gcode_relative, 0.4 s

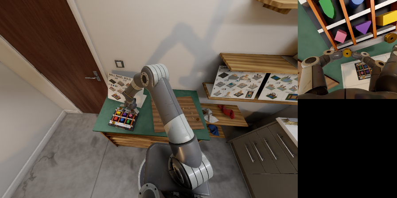R 511 381 922, 4 5 -100, 53 85 6, 22, tips 0 -25 157, 30 127 155, 0 21 160, -30 127 155. Base. Camera 14 165 1792, 60 6 -79, 9 -100 0

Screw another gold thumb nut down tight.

G91 G1 X-0.8 Y-0.4 Z-0.6 A-0.1 B0.3 C46.3 S29.2
M100 (thumb) 0.0 -1.0 0.1
M100 (index) 0.0 -1.1 1.0
M100 (middle) 0.0 2.4 0.0
M100 (ring) 0.0 -0.9 0.9
